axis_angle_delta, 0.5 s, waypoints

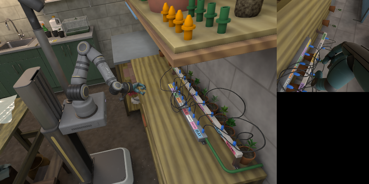R 463 -7 162, 79 -25 -55, 35 94 7, 10, tips 15 23 91, 14 56 91, 5 36 62. Base. Camera 355 -867 814, 5 80 -60, 98 -16 -13

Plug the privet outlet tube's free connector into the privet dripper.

position: 0.2 -0.1 -0.1; rotation: -0.25 0.96 -0.12 0.2; gripper: 1.1; thumb: 0.0 -0.1 0.0; index: 0.0 0.0 0.1; middle: 0.0 -0.1 0.0
base: 0.2 0.0 0.0
